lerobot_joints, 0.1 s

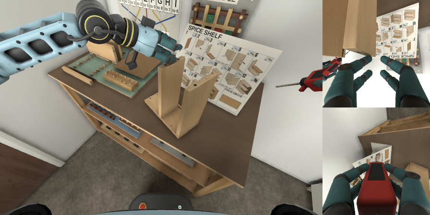R joints 146 108 -95 133 -87 100 66, 362 -402 321, 65 0 -76, -58 64 -49, 29, tips 19 -22 129, 19 24 130, -19 26 130, -19 -25 130. L joints 101 42 -84 107 -81 38 93, 518 -37 309, 38 -79 -48, 90 44 -1, 17, tips 19 16 131, 19 -17 132, -19 -16 131, -19 17 131. Torso joints 624. Base. Head 0 52. Camera 124 -1 518, 62 0 -79, 0 -100 0
{"right_j1.pos": 145.5, "right_j2.pos": 107.5, "right_j3.pos": -95.1, "right_j4.pos": 132.9, "right_j5.pos": -86.8, "right_j6.pos": 100.1, "right_j7.pos": 65.9, "right_grip.pos": 26, "right_thumb_x.pos": 18.9, "right_thumb_y.pos": -21.9, "right_thumb_z.pos": 129.4, "right_index_x.pos": 18.6, "right_index_y.pos": 23.5, "right_index_z.pos": 129.8, "right_middle_x.pos": -18.6, "right_middle_y.pos": 25.9, "right_middle_z.pos": 130.2, "right_ring_x.pos": -18.6, "right_ring_y.pos": -24.6, "right_ring_z.pos": 130.4, "left_j1.pos": 100.6, "left_j2.pos": 42.3, "left_j3.pos": -84.4, "left_j4.pos": 106.8, "left_j5.pos": -80.6, "left_j6.pos": 38.5, "left_j7.pos": 92.7, "left_grip.pos": 15, "left_thumb_x.pos": 18.7, "left_thumb_y.pos": 16.5, "left_thumb_z.pos": 130.9, "left_index_x.pos": 18.6, "left_index_y.pos": -16.8, "left_index_z.pos": 131.6, "left_middle_x.pos": -18.6, "left_middle_y.pos": -16.5, "left_middle_z.pos": 130.6, "left_ring_x.pos": -18.6, "left_ring_y.pos": 17.0, "left_ring_z.pos": 131.1, "t1.pos": 624.5, "forward.pos": 0.0, "left.pos": 0.0, "turn_left.pos": 0.0, "pan.pos": 0.0, "tilt.pos": 51.9}

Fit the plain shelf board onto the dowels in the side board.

{"right_j1.pos": 145.6, "right_j2.pos": 107.1, "right_j3.pos": -95.1, "right_j4.pos": 132.6, "right_j5.pos": -86.7, "right_j6.pos": 100.2, "right_j7.pos": 66.0, "right_grip.pos": 13, "right_thumb_x.pos": 17.9, "right_thumb_y.pos": 13.1, "right_thumb_z.pos": 110.3, "right_index_x.pos": 20.6, "right_index_y.pos": -28.5, "right_index_z.pos": 85.8, "right_middle_x.pos": -16.6, "right_middle_y.pos": -28.2, "right_middle_z.pos": 85.2, "right_ring_x.pos": -16.6, "right_ring_y.pos": 28.4, "right_ring_z.pos": 87.4, "left_j1.pos": 100.6, "left_j2.pos": 42.3, "left_j3.pos": -84.3, "left_j4.pos": 106.6, "left_j5.pos": -80.5, "left_j6.pos": 38.6, "left_j7.pos": 92.6, "left_grip.pos": 36, "left_thumb_x.pos": 18.7, "left_thumb_y.pos": 16.5, "left_thumb_z.pos": 131.7, "left_index_x.pos": 18.6, "left_index_y.pos": -39.5, "left_index_z.pos": 134.7, "left_middle_x.pos": -18.6, "left_middle_y.pos": -16.5, "left_middle_z.pos": 131.2, "left_ring_x.pos": -18.6, "left_ring_y.pos": 16.7, "left_ring_z.pos": 131.0, "t1.pos": 623.4, "forward.pos": 0.1, "left.pos": -0.1, "turn_left.pos": 0.0, "pan.pos": -0.1, "tilt.pos": 52.0}
